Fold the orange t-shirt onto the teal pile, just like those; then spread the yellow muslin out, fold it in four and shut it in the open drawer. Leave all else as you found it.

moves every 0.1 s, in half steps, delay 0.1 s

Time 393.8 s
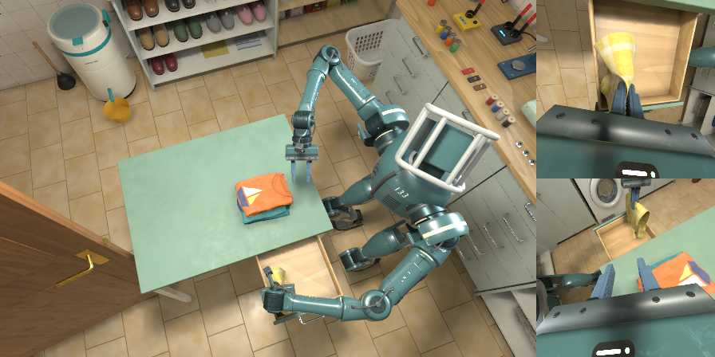C566 R528789372502567425400500498040e552756484 L512837286516595527597480511004e579779266

L513518513
L513518518
L513518518
L512514522498500499500
L511512523496500500500e504496496
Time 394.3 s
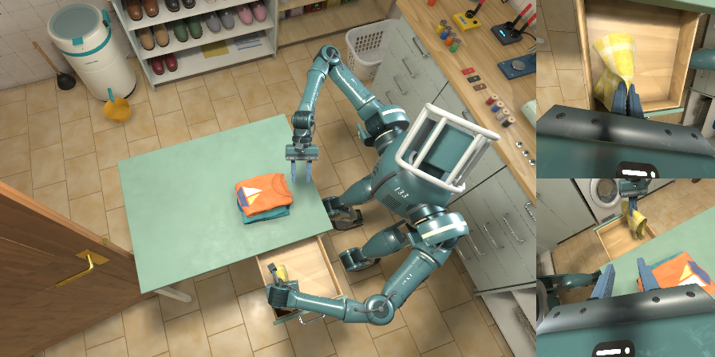C566 R528789372502567425400500498040e552756484 L516841291516595526597480511004e581781264

L510512525496500500500e504494497
L508510524496500500500
L509510522496498500500
L512512522495498502500
L514512516492498503500
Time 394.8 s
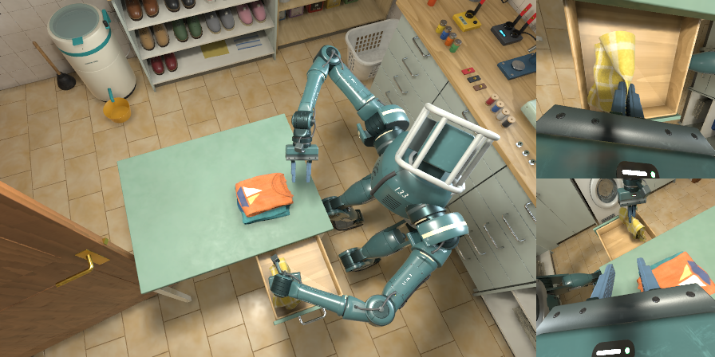C566 R528789372502567425400500498040e552756484 L518844297515596522597482513004e582780263

L515512514492496503500
L512510515494496504500
L513508513493496505500
L512508511493496505500
L513508509494496504500
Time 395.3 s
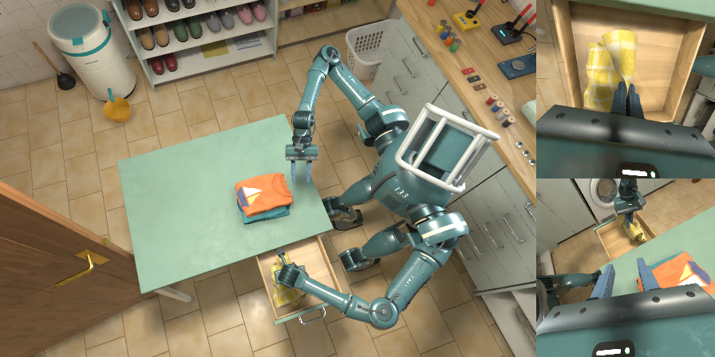C566 R528789372502567425400500498040e552756484 L522847301511598515598487517004e584780261

L512508508496496503500
L510506507496496503500
hold
hold
hold
